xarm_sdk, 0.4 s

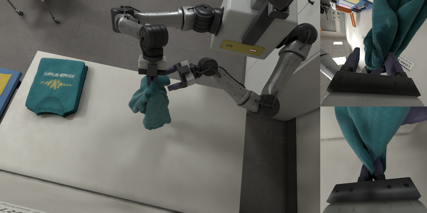R 477 -380 471, 57 10 -82, -17 98 0, 10. L 399 -329 381, 46 -86 -21, 88 47 0, 66. Base. Camera 794 -305 1138, -34 -4 -94, -21 98 3
right.set_servo_cartesian([477.2, -380.4, 470.9, 180.0, 35.1, -170.1])
right.set_gripper_position(90)
left.set_servo_cartesian([399.5, -329.1, 380.8, 179.4, 78.1, 117.6])
left.set_gripper_position(596)
base.move(0.0, 0.0, 0.0)

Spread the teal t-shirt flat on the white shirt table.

right.set_servo_cartesian([477.0, -380.1, 471.4, 179.9, 35.1, -170.0])
right.set_gripper_position(51)
left.set_servo_cartesian([406.4, -338.3, 377.5, 179.2, 78.0, 117.3])
